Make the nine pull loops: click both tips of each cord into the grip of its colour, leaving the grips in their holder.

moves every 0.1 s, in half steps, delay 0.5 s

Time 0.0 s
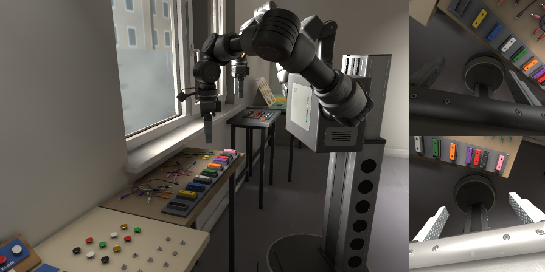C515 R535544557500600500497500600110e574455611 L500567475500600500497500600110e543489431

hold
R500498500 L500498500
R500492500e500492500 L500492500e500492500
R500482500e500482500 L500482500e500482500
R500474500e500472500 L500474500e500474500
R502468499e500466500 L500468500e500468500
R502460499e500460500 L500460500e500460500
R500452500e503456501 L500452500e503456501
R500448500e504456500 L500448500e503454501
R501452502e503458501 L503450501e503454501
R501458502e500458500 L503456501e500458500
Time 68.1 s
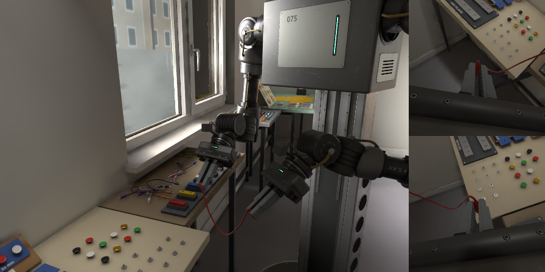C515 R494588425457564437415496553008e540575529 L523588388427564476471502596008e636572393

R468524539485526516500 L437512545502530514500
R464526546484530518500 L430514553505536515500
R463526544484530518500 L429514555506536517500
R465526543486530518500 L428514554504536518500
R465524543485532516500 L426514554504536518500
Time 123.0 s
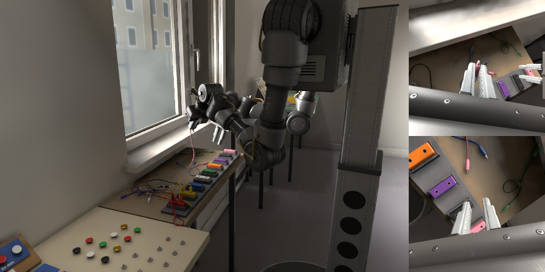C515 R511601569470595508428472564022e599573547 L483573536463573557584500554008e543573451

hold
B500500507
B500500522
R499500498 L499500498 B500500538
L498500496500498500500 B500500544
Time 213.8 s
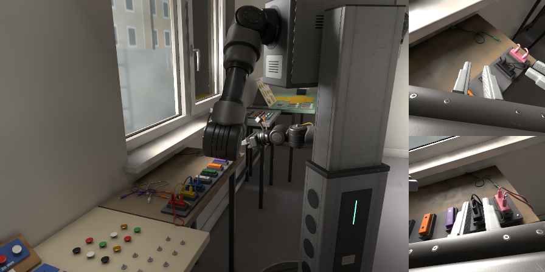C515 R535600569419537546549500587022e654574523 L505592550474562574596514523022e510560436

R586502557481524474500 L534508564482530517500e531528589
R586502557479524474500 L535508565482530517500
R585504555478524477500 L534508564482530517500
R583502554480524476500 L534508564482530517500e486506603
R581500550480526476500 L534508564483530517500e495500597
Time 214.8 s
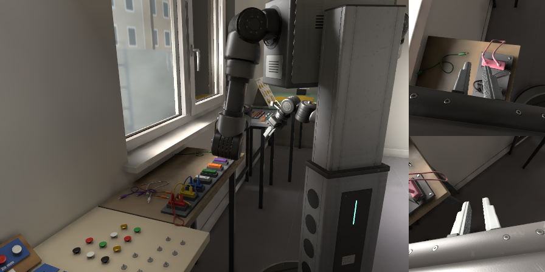C515 R581600599468582547578495562022e661572533 L523597584488579560582542461022e516573484

R528500518491508491500 L538506566484532512500
R510500507 L532506560485530511500
L525504544490522507500
L515502526495514504500
R499498498
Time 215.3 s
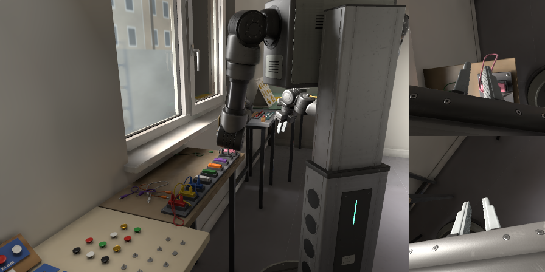C515 R601600611492594534589491545022e658570541 L533599602493587549560543433022e525571506

hold
L500500500
hold
hold
hold
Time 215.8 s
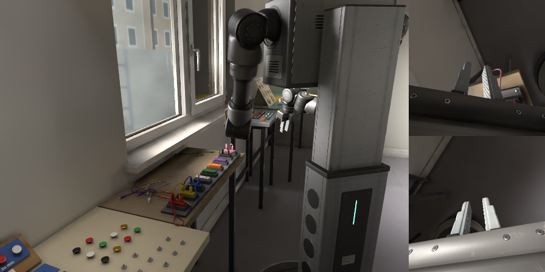C515 R603600612496595532589489544022e658569542 L540601615496591541542539418022e531568518

R502500499
hold
hold
hold
B500500501
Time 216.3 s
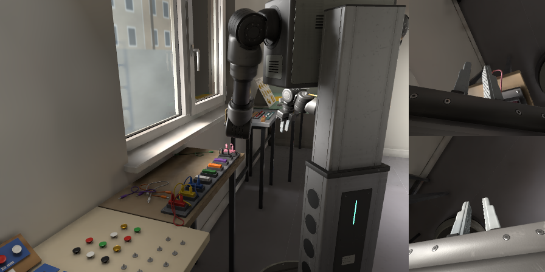C515 R603600612496595532589489544022e658569542 L540601615496591542542539418022e531568518

B500500507
R500500500 B500500516
B500500525
L497500499 B500500533
R497500499 B500500541
L497500499 B500500548
B500500554
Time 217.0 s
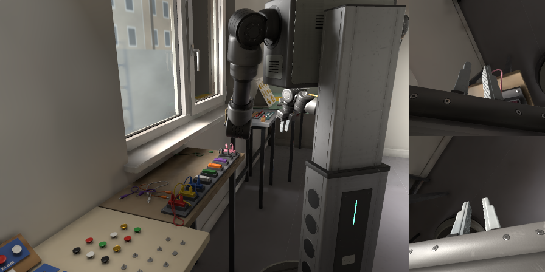C515 R602600612495595532589489545022e657569544 L538601614495591541543539419022e530568516

L499500498 B500500561
B500500566
R497500499 B500500570
L499498498 B500500574
B500500577
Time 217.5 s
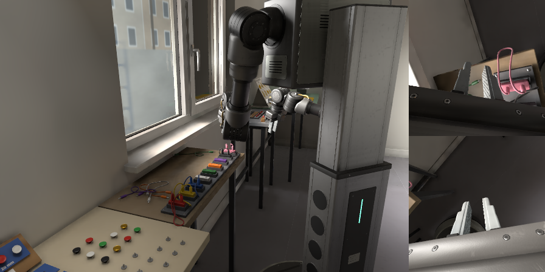C515 R581600611490595531581489558022e646569552 L518601603489591540555539426022e525568504

R500498500 B500500580
L500500500 B500500581
B500500581
B500500581
B500500579
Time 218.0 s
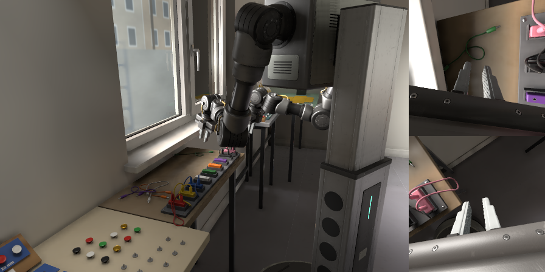C515 R547600601483595528563489577022e624569562 L489601577479591536572539443022e521568483

B500500577
B500500574
B500500570
B500500565
B500500560
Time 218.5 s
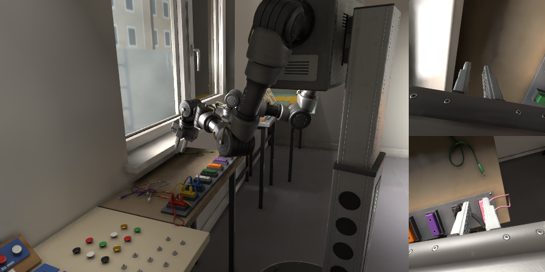C515 R512600579475595521536489593022e597569565 L464601538469591528586539468022e524568458

B500500553
L501500502 B500500548
R501500502 B500500540
B500500532
L501498502 B500500524
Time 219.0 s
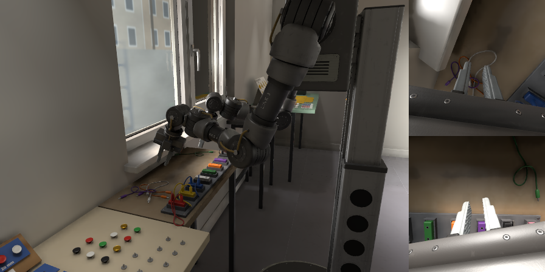C515 R488600552470595514510489599022e575569562 L453601499463591518592539492022e532568439

R501500502 B500500516
R502500504 L499500503 B500500508
L499500503
hold
hold
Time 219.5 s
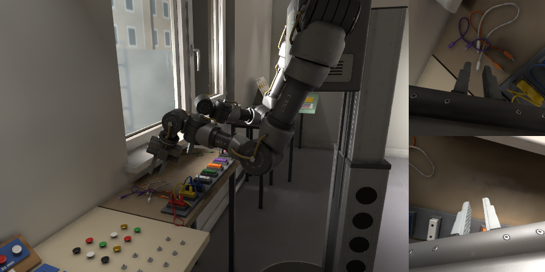C515 R478600534469595509494489599022e564569557 L452601476460591512592539507022e538568430

hold
L497510499497500495500
L494522501493500486500
L487536501489498476500
L483546501487498468500
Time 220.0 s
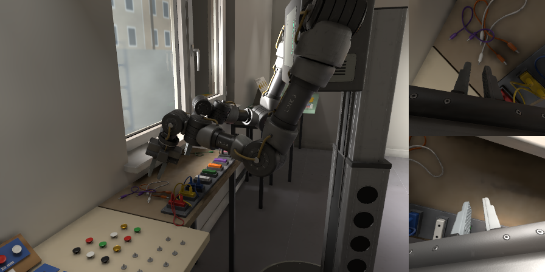C515 R477600531468595508492489599022e563569557 L452601473460591511591539509022e539568429

L483550501486498465500
L483550501483498464500
L486548502483496468500
L490542502486498475500
L497538499489498485500
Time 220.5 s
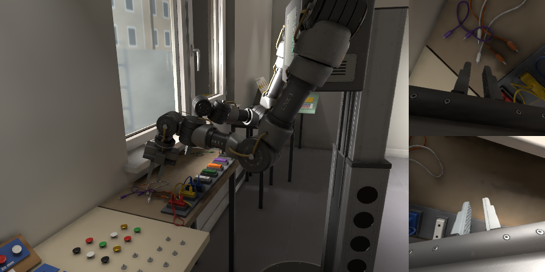C515 R477600531468594508492489599022e563569557 L450607473472596506596528507022e531563435

L499532498489500494500
L502522499490500498500
L502514499
hold
L499502498
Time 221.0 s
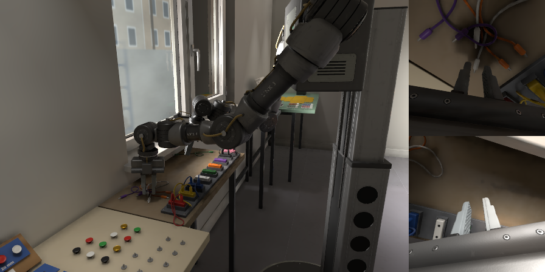C515 R477600531468595508492489599022e563569557 L446619474499600492600501508022e514549447

hold
L499500498500500500478
hold
hold
hold
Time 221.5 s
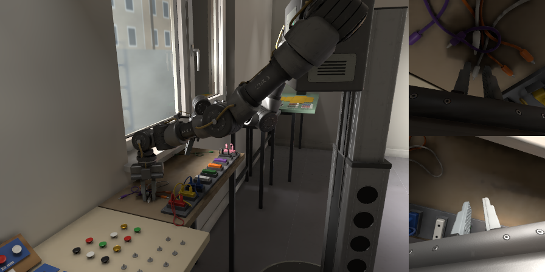C515 R477600531468595508492489599022e563569557 L446624474501599487600500508022e512545449

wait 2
L501494502503500501500
L501482502507500501500
L502466499511496504500
L502450499514492511500
L505442502515486517500
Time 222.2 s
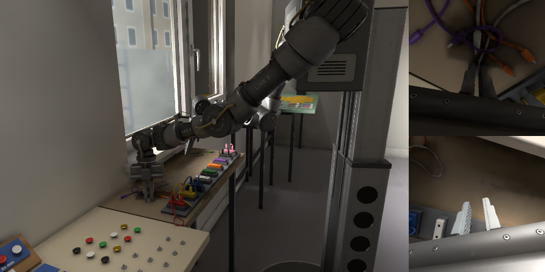C515 R477600531468595508492489599022e563569557 L446624474501599487600500508008e511545449

L506444504515480522500
L507444506515478524500
L507446506515476524500
L507446506519476522500
L507444506524478522500
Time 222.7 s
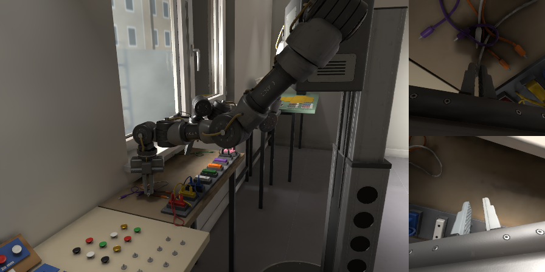C515 R477600531468595508492489599022e563569557 L446614474494600497599507514008e519554443

L506440508524480522500
L507434510523480520500
L508428512520478519500
L509424514520478519500
L509422515522480518500
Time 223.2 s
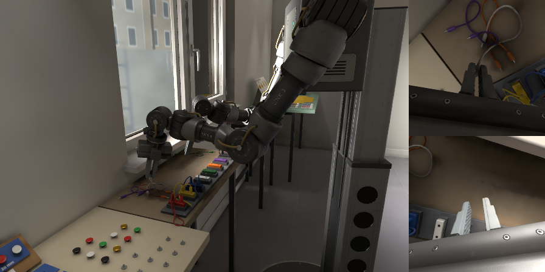C515 R477600531468595508492489599022e563569557 L448599475472596510590522536008e530563437

L510418517526482519500
L510418517527484516500e491498485
L511424519528486513500e489496490
L511428524526488514500e489496490
L514436529524488513500
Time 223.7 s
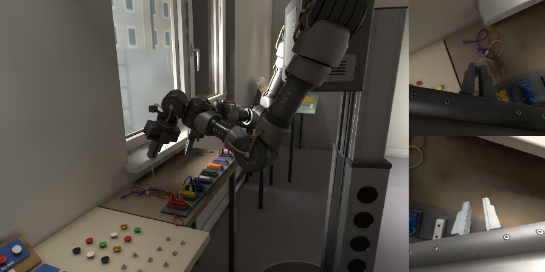C515 R477600531468595508492489599022e563569557 L451579478452585520576529558008e533565430

L513442532523488511500
L514446535524490509500
L515446537525494506500
L517446536527496505500
L520446539527498505500
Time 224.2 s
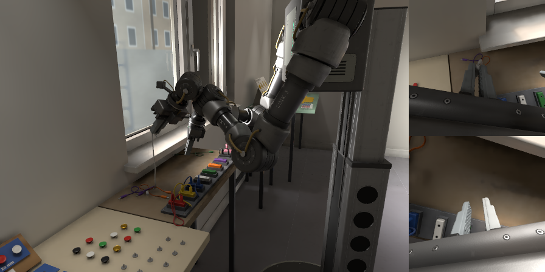C515 R477600531468595508492489599022e563569557 L454559484438571532564522574008e530564425

L523450540525498506500
L527460543522502510500
L535470546516504515500
L545480550514508516500e496498482
L545486545512512516500e566530524
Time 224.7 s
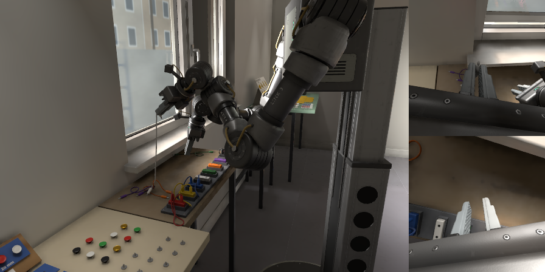C515 R477600531468595508492489599022e563569557 L458545494432558544558507581008e527563427

L548486546513514514500e605546546
L536486534510510511500e576528520
L523494520505508506500e542516505
hold
hold
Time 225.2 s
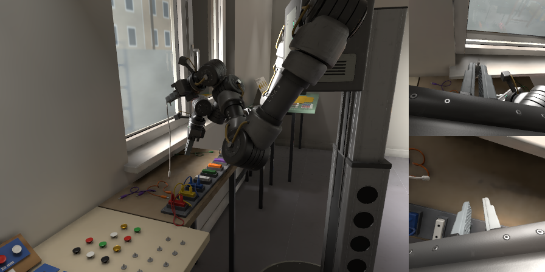C515 R477600531468595508492489599022e563569557 L467538506428543555562501579008e531565429

L500498500
hold
hold
hold
hold
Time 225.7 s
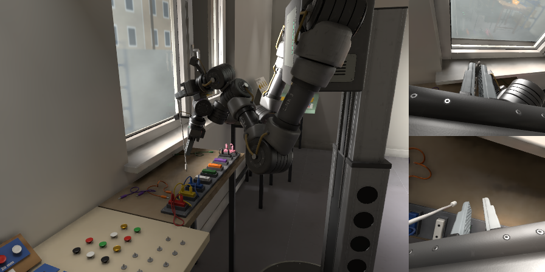C515 R477600531468595508492489599022e563570557 L472536511430536561566501575008e541569431

hold
L499500498
hold
hold
hold
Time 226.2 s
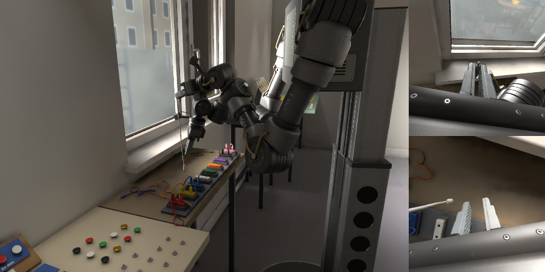C515 R477600531468595508492489599022e563570557 L473536511430536561566501575008e541568432

hold
hold
hold
hold
hold
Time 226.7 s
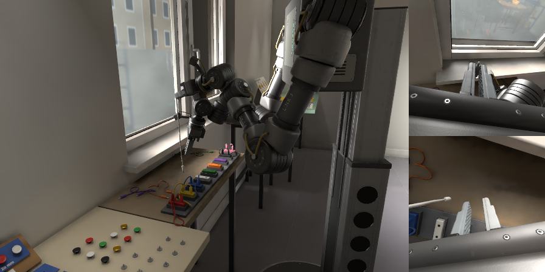C515 R477600531468595508492489599022e563570557 L472536511430536561566501575008e541569431

hold
hold
hold
hold
L500500500
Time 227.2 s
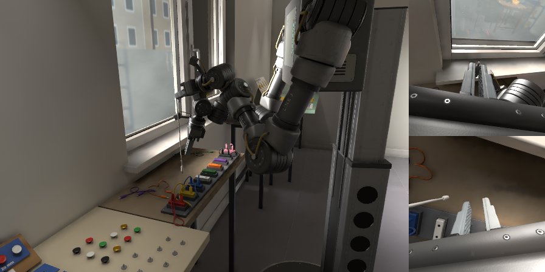C515 R477600531468595508492489599022e563570557 L472536511430536561566501575008e541569431

hold
hold
hold
hold
hold
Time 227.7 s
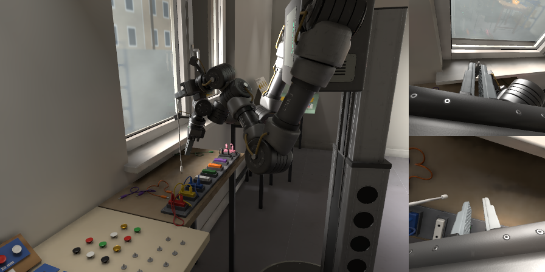C515 R477600531468595508492489599022e563570557 L472536511430536561566502575008e541569431

hold
hold
L500506500
L498514501498502496500
L498524501497502495500
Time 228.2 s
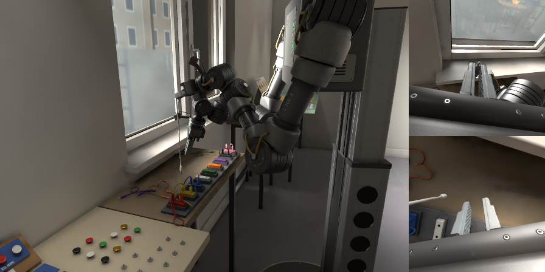C515 R477600531468595508492489599022e563570557 L472536511430536561566501575008e541569431

L498532501497504493500e520506495
L495536498494502492500e521506501
L490536493493500490500e518504509
L483532488493498490500e510502511
L477528480491494491500e502500510
L471532476490492489500e500498513
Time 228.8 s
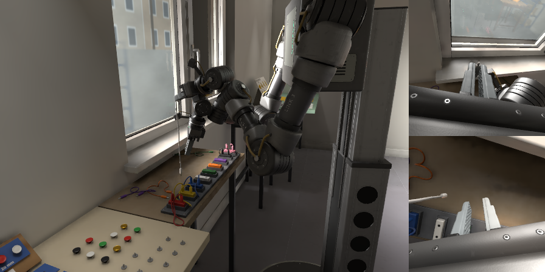C515 R477600531468595508492489599022e563569557 L472540511431539561567501574008e544570430

L470534474490492489500e496496511
L468536473490492487500e489496505
L468538473490490487500e484496499
L467546471488490488500e474496481
L471554471488488488500e467494467
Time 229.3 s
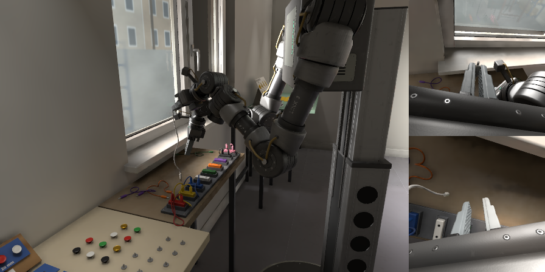C515 R477600531468595508492489599022e563569557 L468549508434549557565500576008e546570433

L470560470486488489500e466492461
L474560472488488488500e470492468
R501500497503494501500 L475558474488488488500
R502500495504486500500 L478554477489490490500
R504500494504482500500 L483538483492494493500
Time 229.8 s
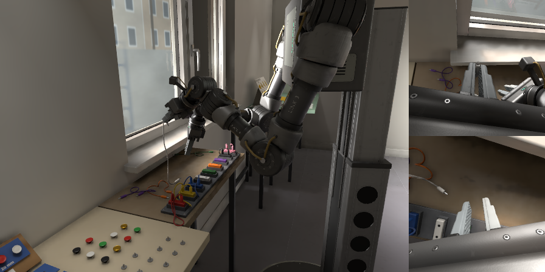C515 R477600532468595508492489599022e563569557 L459560501435561546558501581008e541569430

R505500491504482500500 L491520491496496495500
R504500494503488501500
hold
hold
L500500500
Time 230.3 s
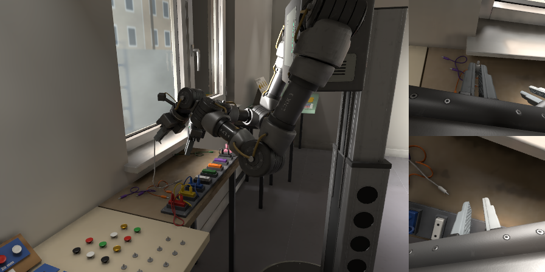C515 R477600531468594508486487598022e563570557 L452575494438572532550505586008e535567425

hold
hold
R501498497 L503500501
hold
hold
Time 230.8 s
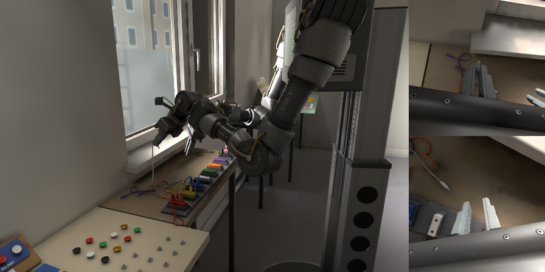C515 R478600530467594507479485597022e564570556 L451577493439573530549505587008e534567424

L500498500
hold
hold
hold
hold
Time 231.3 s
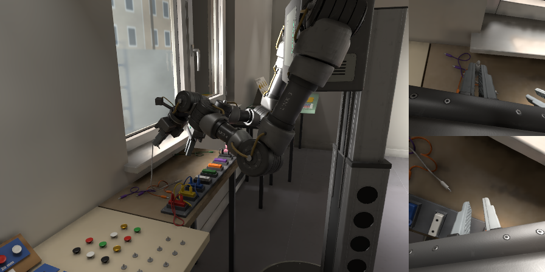C515 R478600529467594507479485597022e564570556 L452577493439573530549505587008e534567424

hold
B500500503
B500500514
B500500531
R498500496 L500500496 B500500542
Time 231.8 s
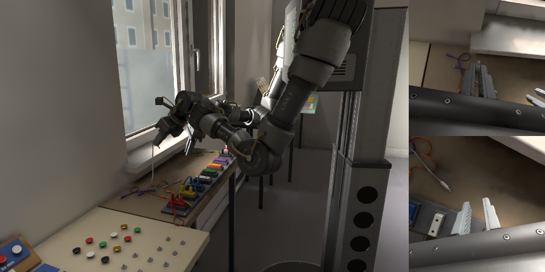C515 R478600529467594507479485597022e564570556 L452577493439573531549505587008e534567424

B500500540
B500500526
hold
R501500506 L501500506
hold
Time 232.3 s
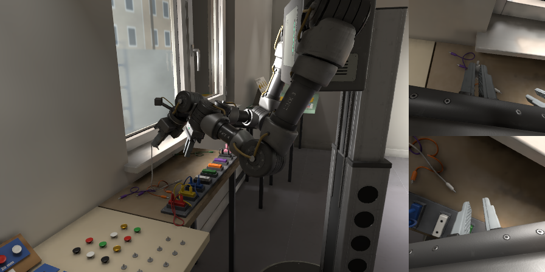C515 R475600522466594505473486595022e558570553 L451577484437573526544505590008e539567419

hold
L499500498
hold
L501498502
hold
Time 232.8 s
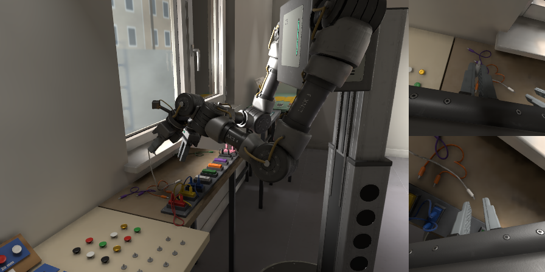C515 R473600514466594503467485593022e555570551 L451577475435573523538505592008e542567416

hold
hold
hold
hold
hold
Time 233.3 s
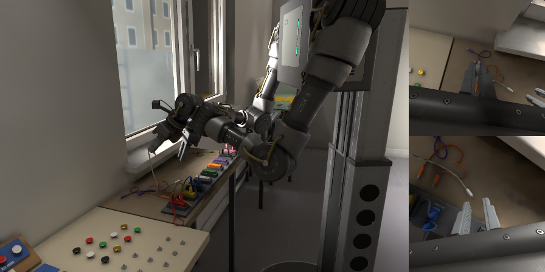C515 R473600514466594503467485593022e555570551 L451577475436573523538505592008e542566417

hold
hold
hold
hold
hold
